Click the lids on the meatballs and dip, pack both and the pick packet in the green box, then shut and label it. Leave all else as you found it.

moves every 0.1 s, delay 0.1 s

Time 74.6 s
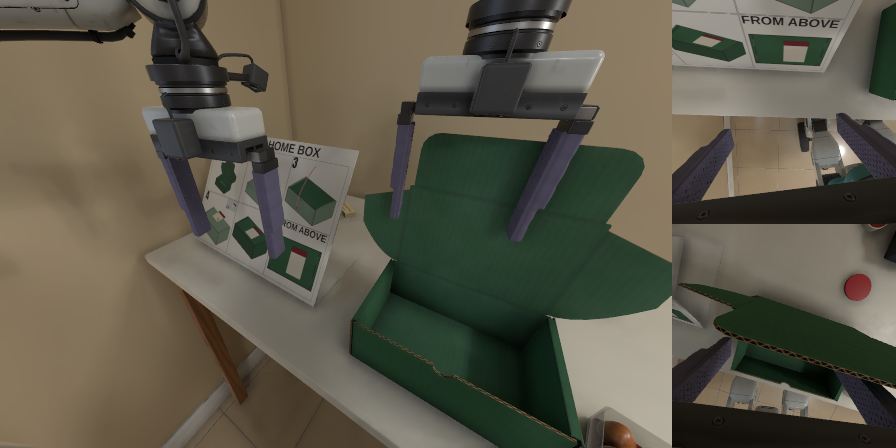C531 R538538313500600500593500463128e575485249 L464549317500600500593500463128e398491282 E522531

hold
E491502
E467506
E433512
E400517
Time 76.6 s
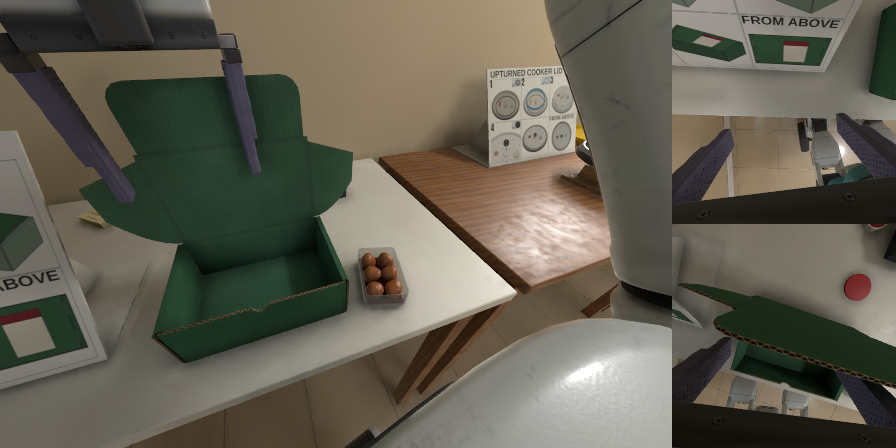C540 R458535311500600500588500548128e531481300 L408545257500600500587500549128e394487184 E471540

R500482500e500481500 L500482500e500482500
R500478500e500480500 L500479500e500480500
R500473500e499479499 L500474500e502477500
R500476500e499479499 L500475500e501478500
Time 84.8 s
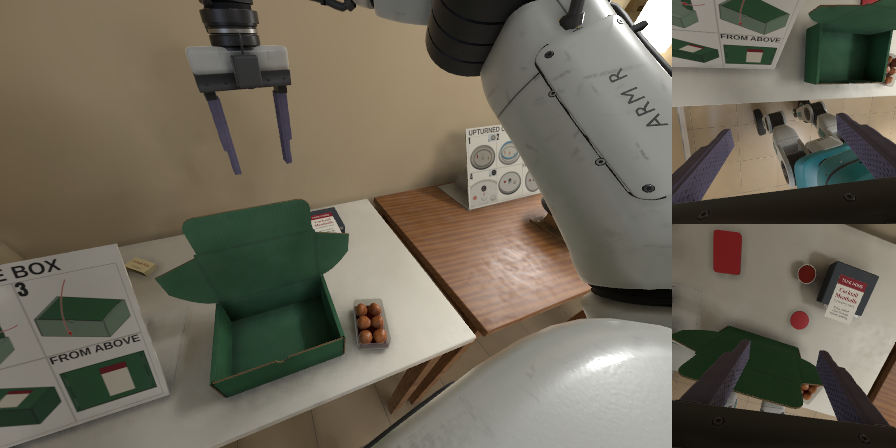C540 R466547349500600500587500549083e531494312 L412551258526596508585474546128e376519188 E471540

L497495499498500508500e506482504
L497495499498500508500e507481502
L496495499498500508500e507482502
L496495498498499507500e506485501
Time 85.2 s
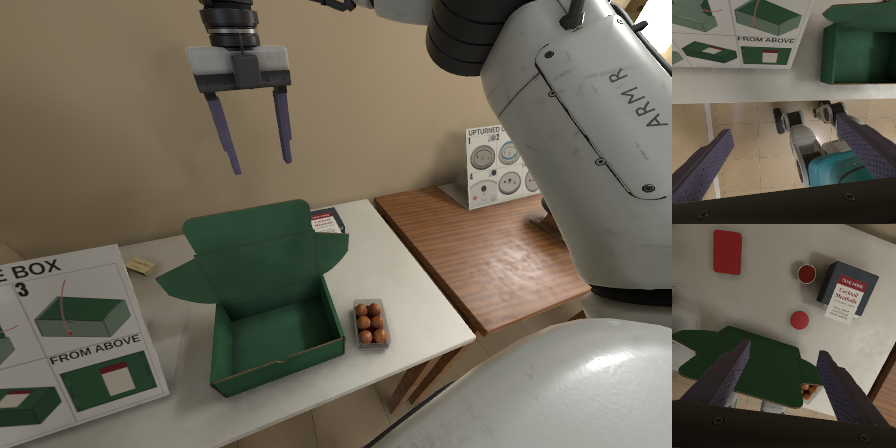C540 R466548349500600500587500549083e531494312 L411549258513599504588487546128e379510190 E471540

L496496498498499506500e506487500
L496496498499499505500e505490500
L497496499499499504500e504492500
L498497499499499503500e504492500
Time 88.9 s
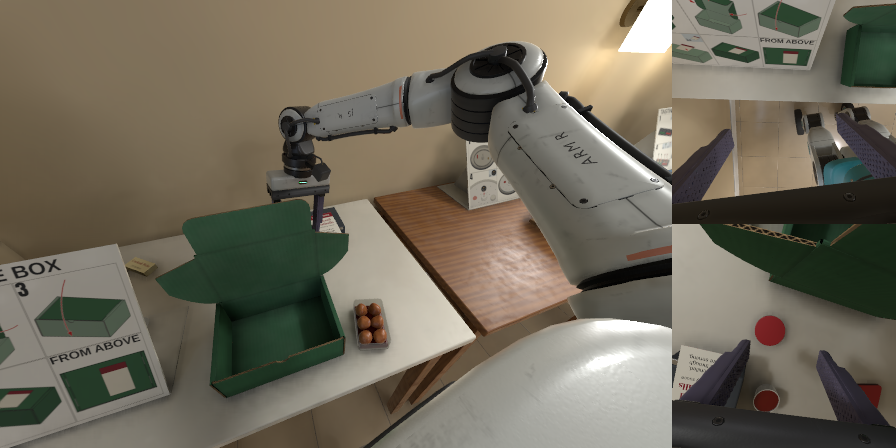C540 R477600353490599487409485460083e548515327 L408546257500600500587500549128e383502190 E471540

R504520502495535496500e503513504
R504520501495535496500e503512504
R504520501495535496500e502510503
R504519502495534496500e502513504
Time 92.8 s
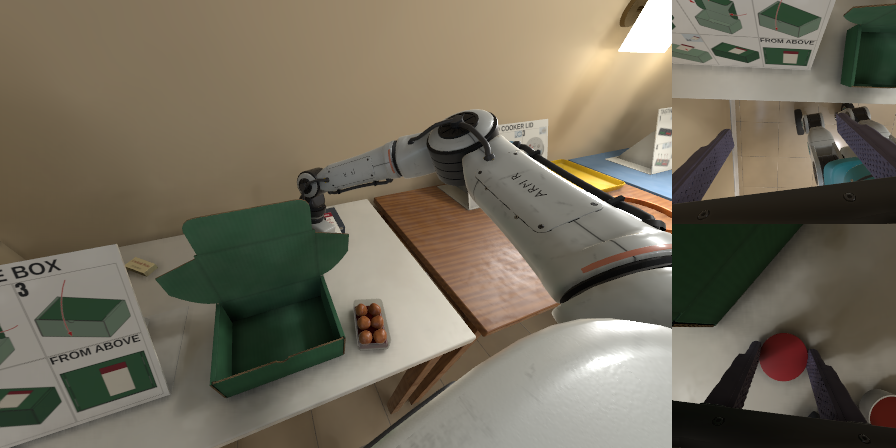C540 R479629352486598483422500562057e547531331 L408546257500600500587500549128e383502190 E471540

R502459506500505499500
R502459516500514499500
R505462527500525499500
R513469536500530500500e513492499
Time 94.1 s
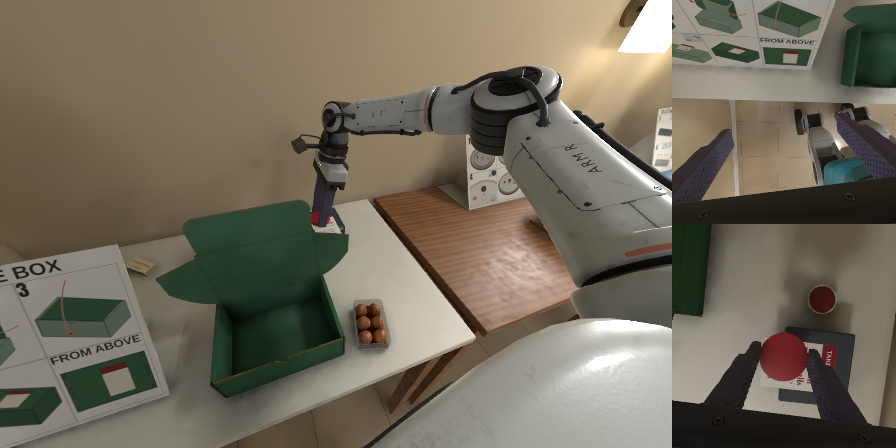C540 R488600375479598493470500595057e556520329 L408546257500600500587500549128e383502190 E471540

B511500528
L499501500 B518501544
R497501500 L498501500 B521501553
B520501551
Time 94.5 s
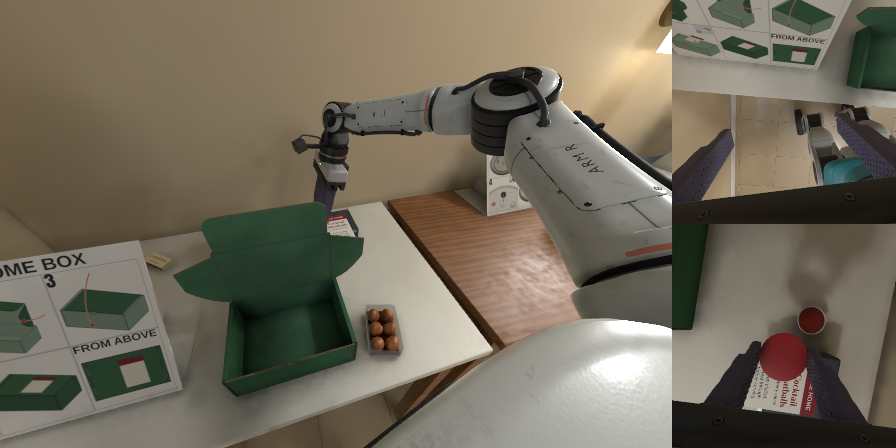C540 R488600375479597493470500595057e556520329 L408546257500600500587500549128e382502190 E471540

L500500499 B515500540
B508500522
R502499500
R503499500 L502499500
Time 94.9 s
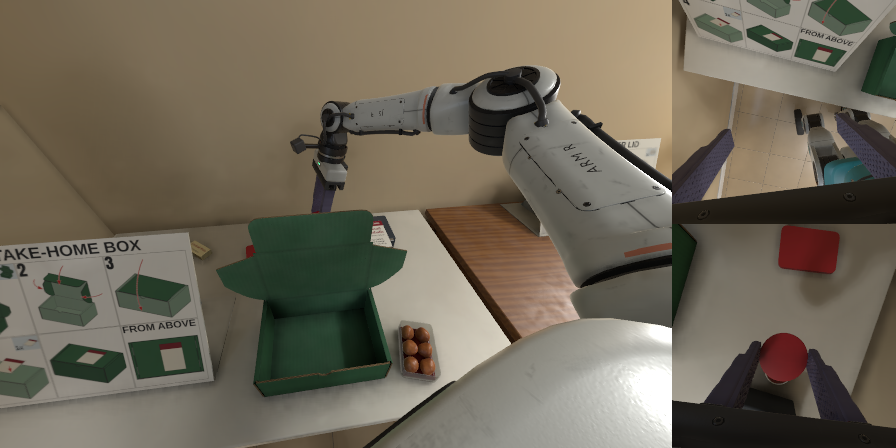C540 R488600374480598493470500595057e556520329 L408546257501600500587499549128e383503190 E471540

hold
hold
hold
hold
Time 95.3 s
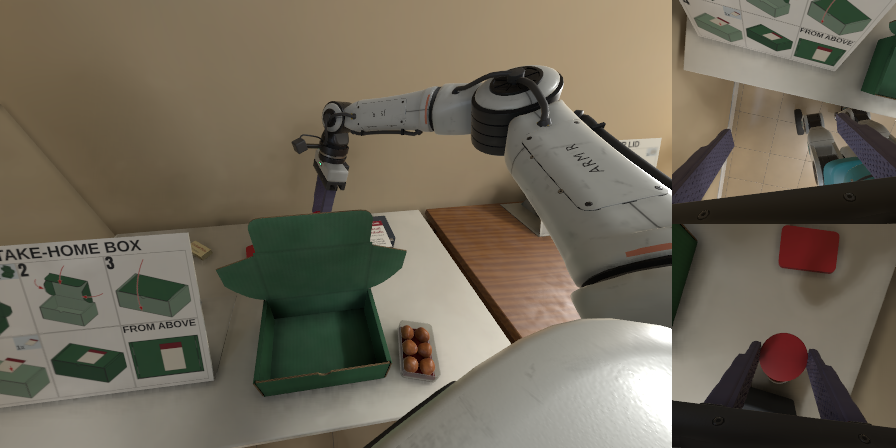C540 R488600375479598493470500595057e557520329 L409546257500600500587500549128e383502190 E471540

R500500500 L500500500
hold
hold
R506511502
R513523504
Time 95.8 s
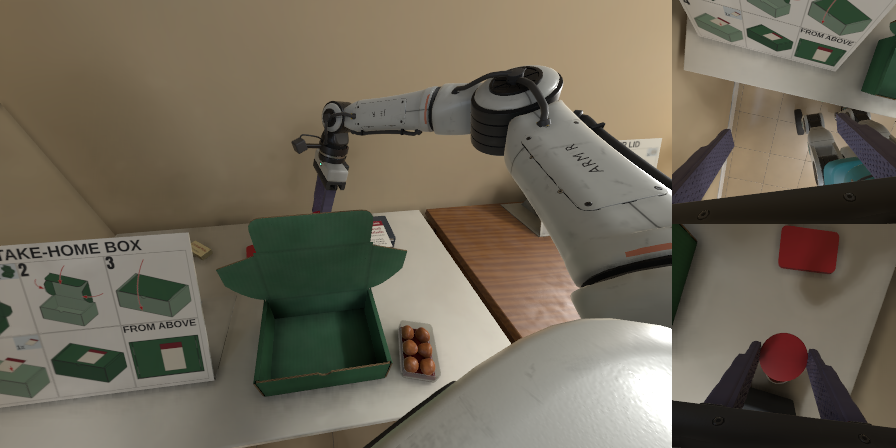C540 R488600375479598493470500595057e557520329 L408546257500600500587500549128e383502190 E471540

R519532506
R520535507
R516532506
R510525504
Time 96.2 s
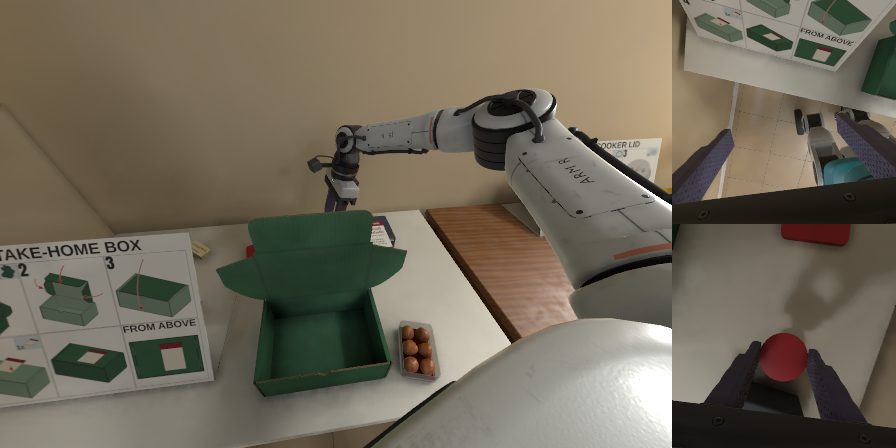C540 R496614377479598493470500595057e560526330 L408546257500600500587500549128e383502190 E471540

R505520502
R502517501
R500514500
R500511500
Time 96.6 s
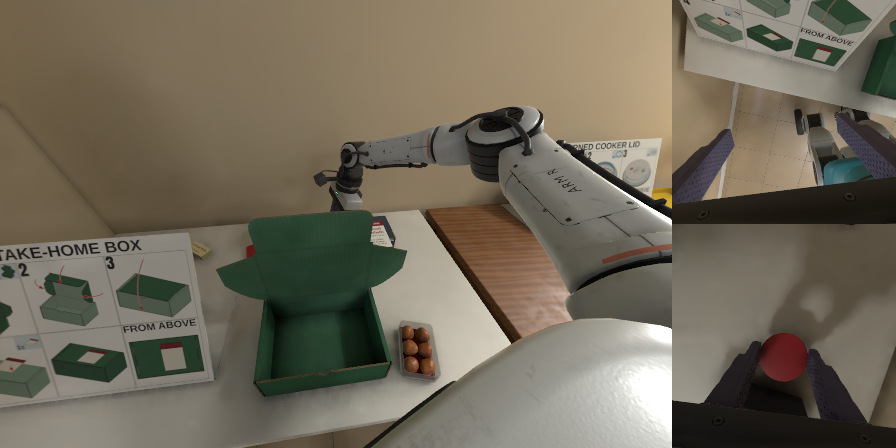C540 R498623378479598493470500595057e561531331 L408546257500600500587500549128e383502190 E471540

R500510500
R500510500
R500513500
R500517500
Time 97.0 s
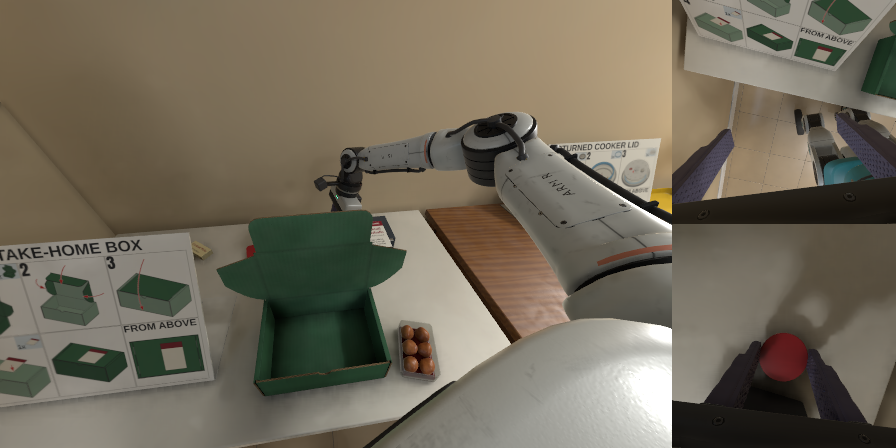C540 R498626379479597494470500595057e560533332 L408546257500600500587500549128e382503191 E471540

hold
hold
hold
R500510500 L510500503499494500500
R500502500 L522498503499488500500
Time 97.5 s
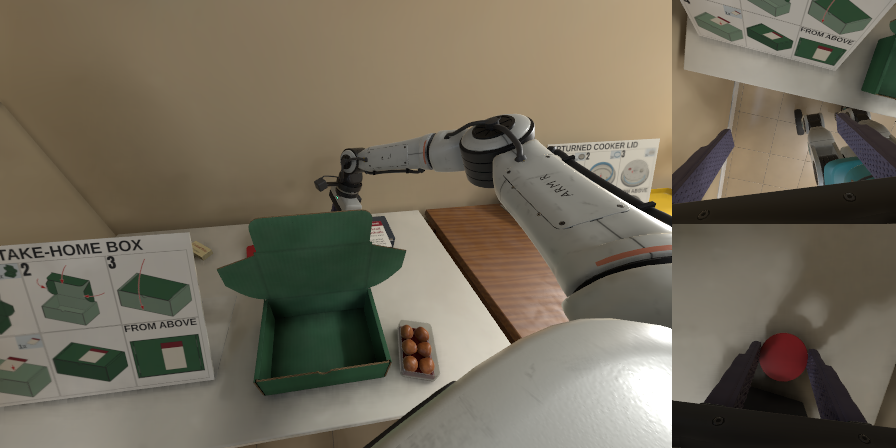C540 R498626379478597493470500595057e560534332 L408546257500600501587500549128e382503191 E471540

R500495500 L533497503500482500500
R500486500e504496499 L539496502500478500500e513478508
R500474499e506493500 L540496500500478500500
R500467499e506485498 L538497500500480499500
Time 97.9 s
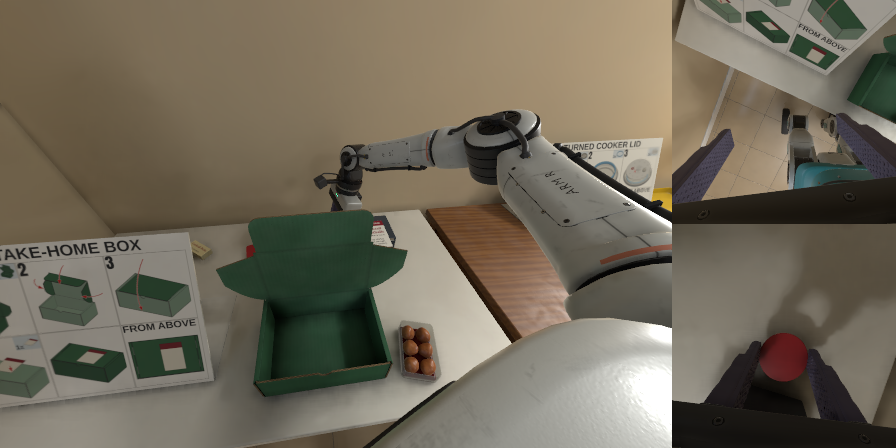C540 R498623378479598493470500595057e561532331 L422545257500600500572500569128e387496193 E471540

R497463499 L530498500500484499500
R493460496 L520499500500489499500
R484459491 L510499500500495499500
R475458487
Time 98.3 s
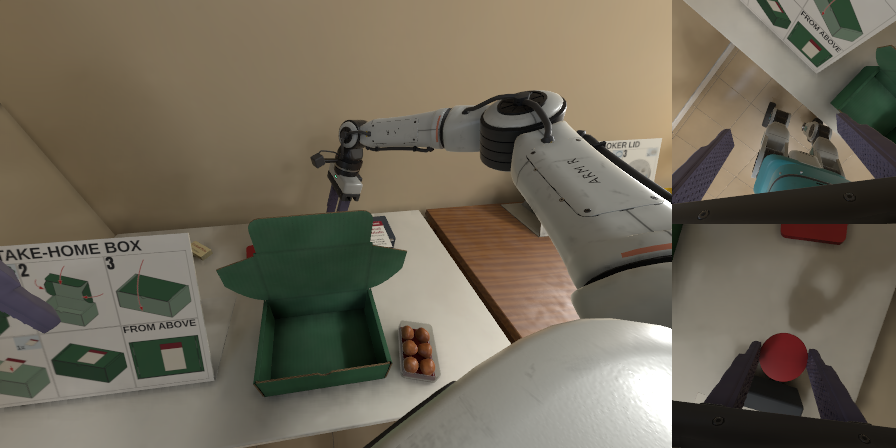C540 R497608377479598494470500595057e563525330 L434544257500600500553501585128e392488197 E471540

R471458484
R471458484
R473459485
R475463486
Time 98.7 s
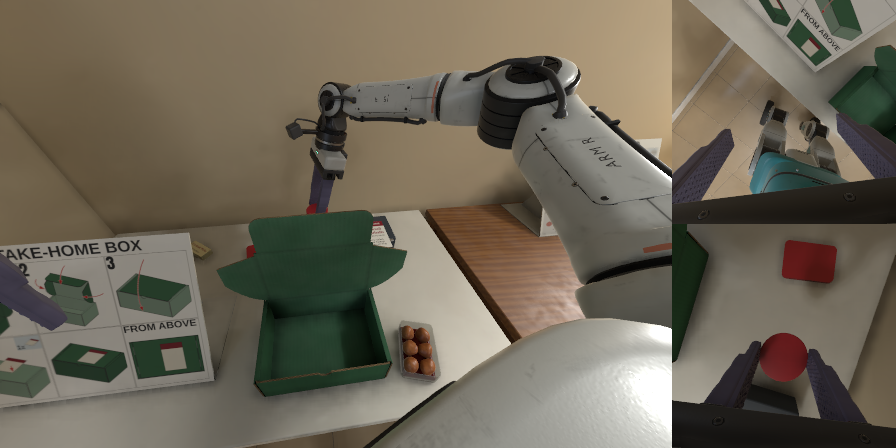C540 R485589371479598494470500595057e558516328 L435544257500600500552500585128e392488197 E471540

R481472489
R487481493
R493490497
hold
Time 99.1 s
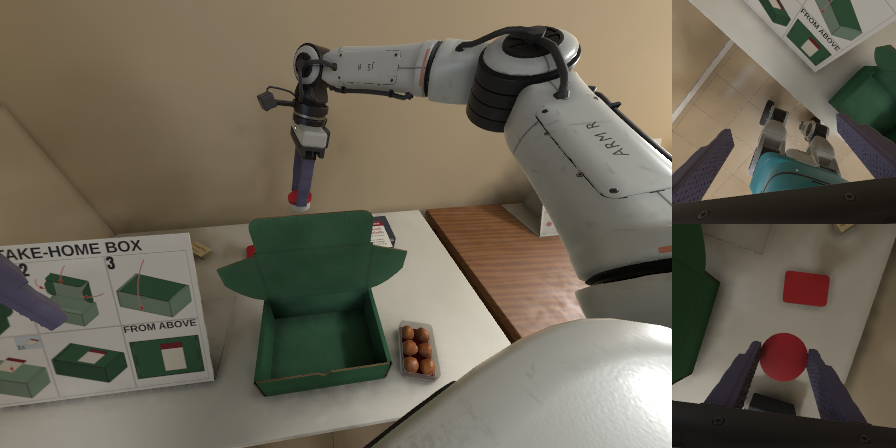C540 R477576366479598493470500595057e552511326 L435544257500600500552500585128e392488197 E471540

R500500500
hold
B500500499
B500500494
B500500483
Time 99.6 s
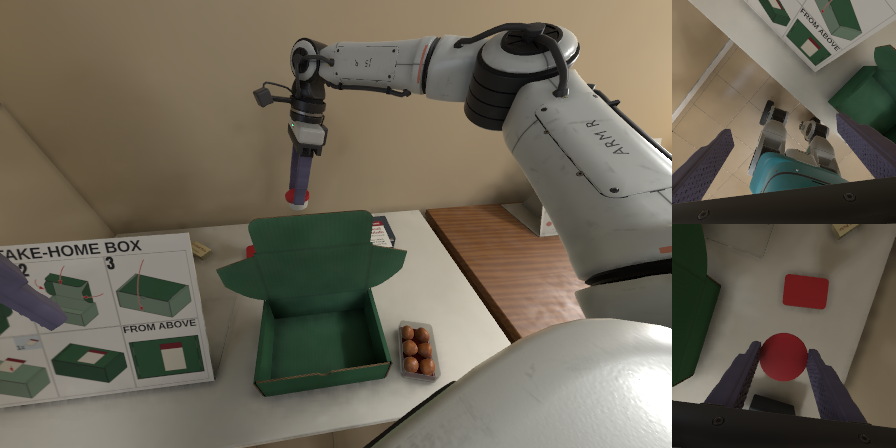C540 R476575366479598493470500595057e551510326 L435544257500600500552500585128e392488197 E471540

B500500470
R502500501 L501500501 B500500459
B500500449
R501500500 B500500440
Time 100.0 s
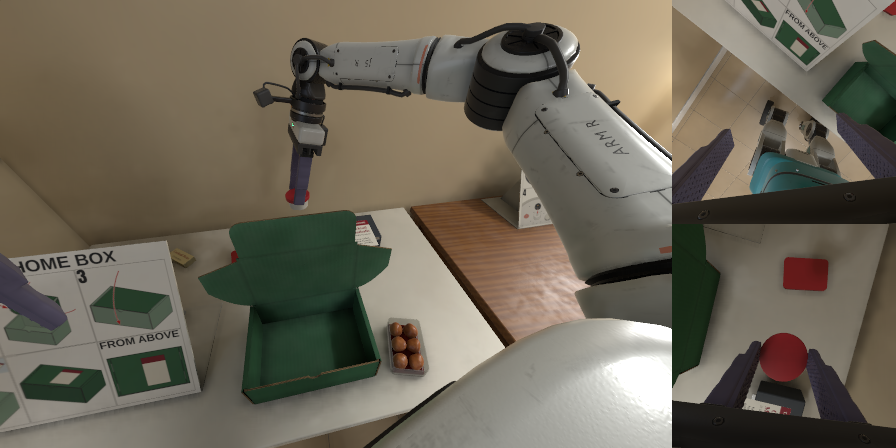C540 R476575366479598493470500595057e551510326 L435544257500600500552500585128e392488197 E471540

R501500500 B500500432
L501500500 B500500427
B500500425
B500500424
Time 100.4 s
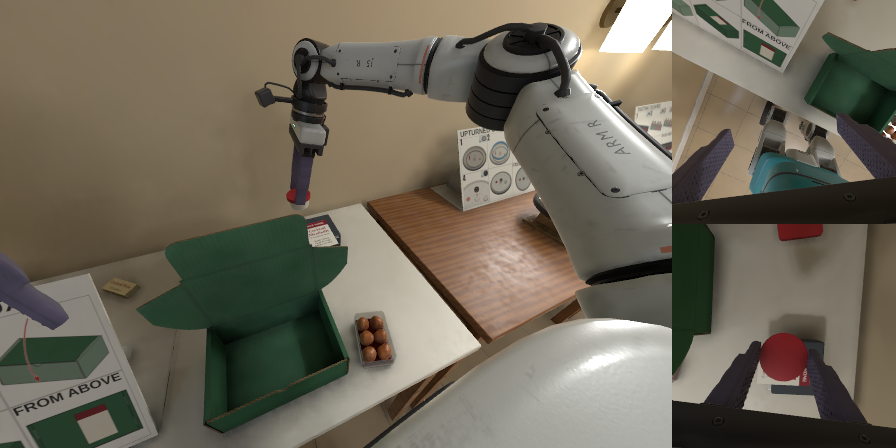C540 R477576366479598493470500595057e552510326 L435544257500600500552500585128e392488197 E471540

L500500500 B500500425
B500500428
R500500499500500499500 B500500433
B500500440
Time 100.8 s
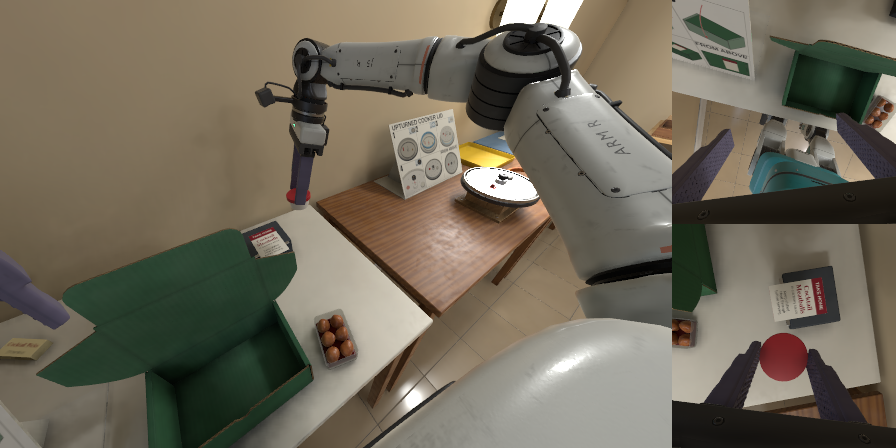C540 R477576366479597493470500595057e552511326 L436544258500600499552500585128e392488197 E471540

B500500449
B500500459
L499500499 B500500470
R499500500 B500500482
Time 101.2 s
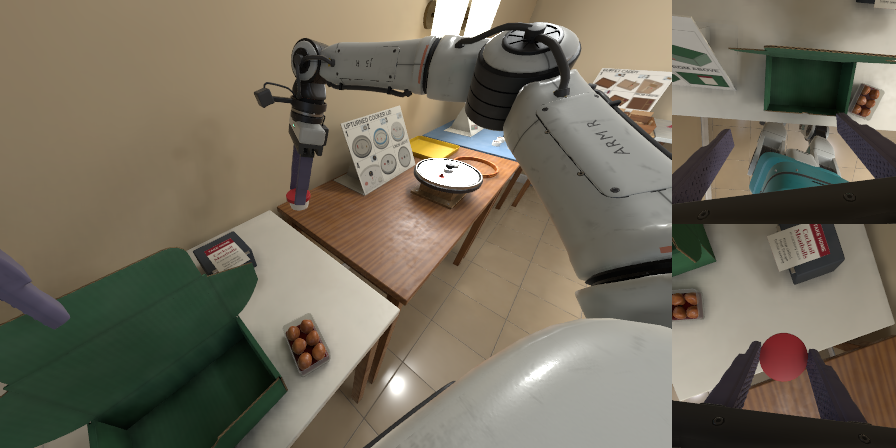C540 R477576366479598493470500595057e551510326 L436544258500600499552500585128e392488197 E471540

hold
R498500499
hold
hold
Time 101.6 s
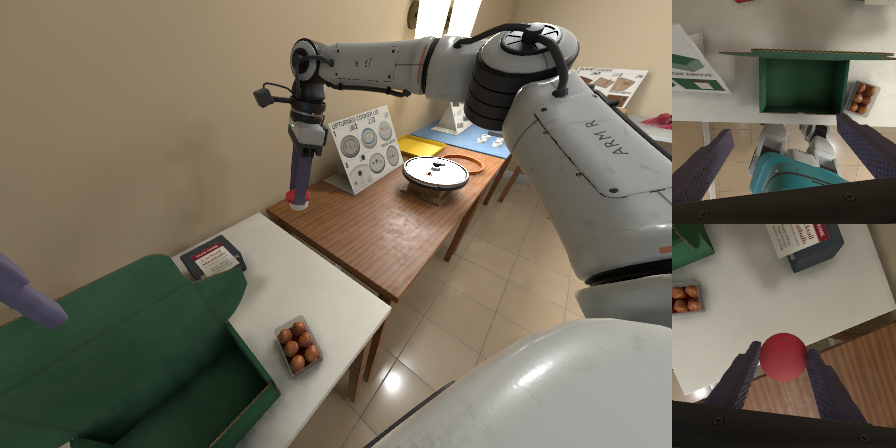C540 R476576366480598493470500595057e551510326 L435544257500600500552500585128e392488197 E471540

hold
E505500
E524500
E554500
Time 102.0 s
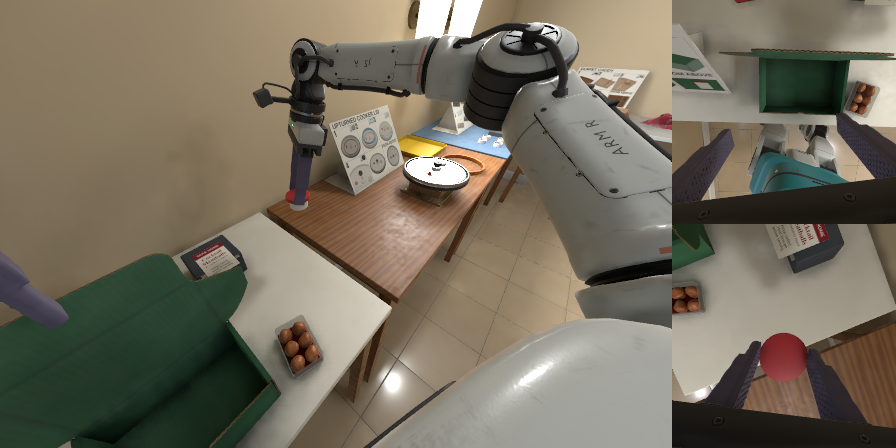C540 R477576366480598493470500595057e551510326 L435544258500600500553500585128e392488197 E472540

E584500
E600500
E596500
E572500
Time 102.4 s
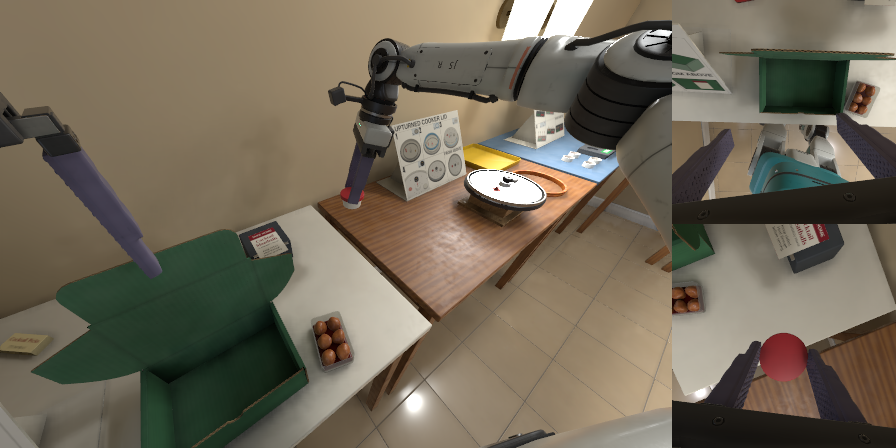C540 R518576367479598500499500600057e577510307 L447544276500600500575500566128e387488231 E489540

hold
hold
hold
hold
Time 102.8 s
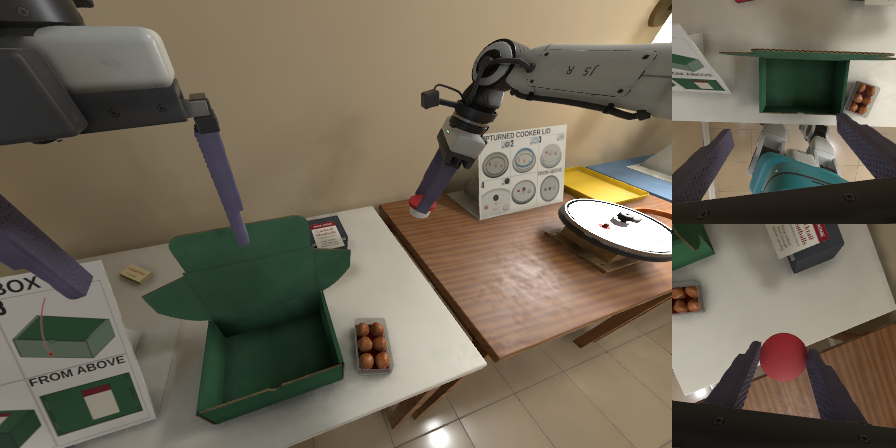C540 R551576359479598505524500597057e594510286 L460544287500600500589500546128e391488258 E503540

hold
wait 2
L493501513
L484503527500500500494
L477507539
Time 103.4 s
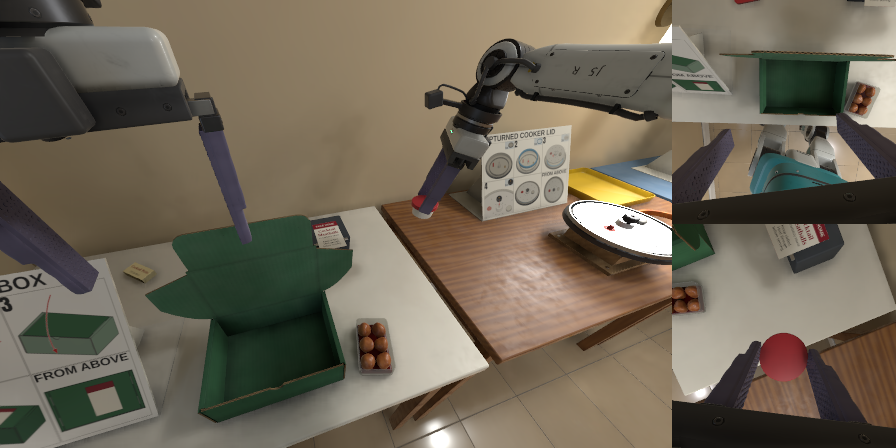C540 R551576359479598505524500597057e594510286 L459544290500600500589500545128e391489260 E503540

L473511545500499500489e495513509
L471518546e495514509
L471526543501500501490e494516510
L471534540e493518511
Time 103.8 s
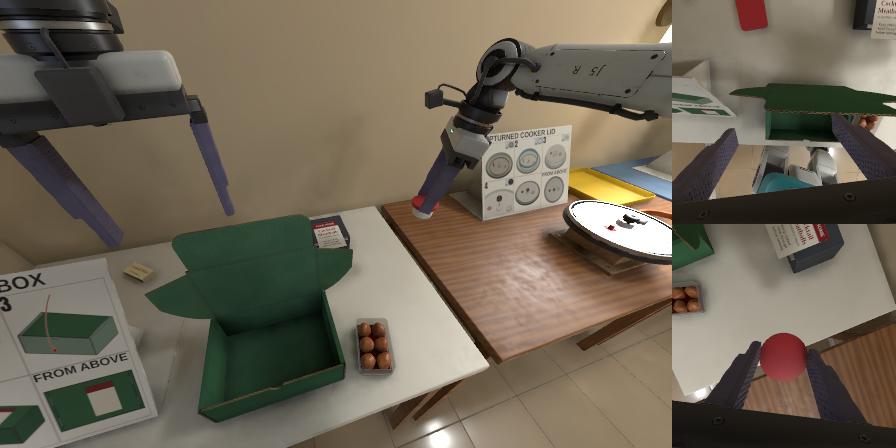C540 R551575359479598505524500597057e594510286 L448549308501600499589500546117e388495264 E503540

L472539537501499500496e493519510
L474543533e493519509
L475545530501499501496
L476547528
